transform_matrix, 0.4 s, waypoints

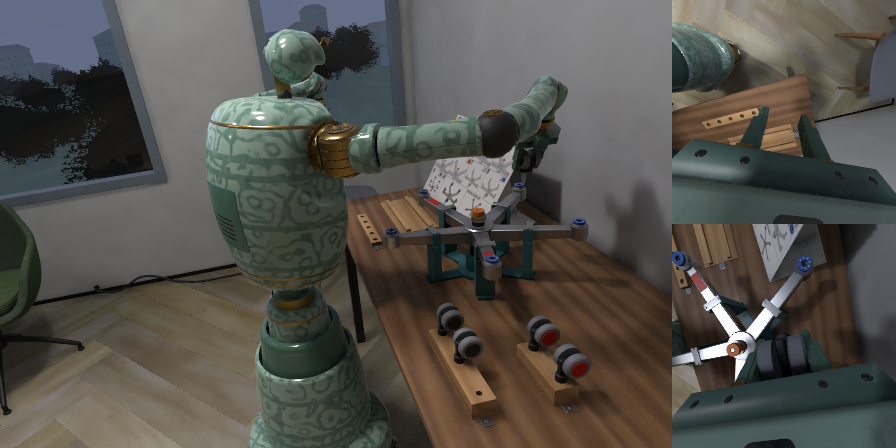R 587 -350 300, 14 32 -94, 89 -45 -2, 47. L 444 436 303, 1 0 -100, 82 57 1, 42. Base. Camera -489 -1058 737, 49 77 -41, 81 -58 -13
right matrix: 0.431 0.892 0.138 0.587 0.833 -0.452 0.319 -0.350 0.346 -0.022 -0.938 0.300; gripper: 0.047
left matrix: -0.575 0.818 0.011 0.444 0.818 0.575 0.001 0.436 -0.006 0.009 -1.000 0.303; gripper: 0.042
base: 0.000 0.000 0.000

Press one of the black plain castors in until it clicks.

right matrix: 0.650 0.725 0.228 0.678 0.679 -0.689 0.253 -0.282 0.341 -0.009 -0.940 0.277; gripper: 0.036
left matrix: -0.574 0.819 0.011 0.444 0.819 0.574 -0.001 0.436 -0.007 0.008 -1.000 0.303
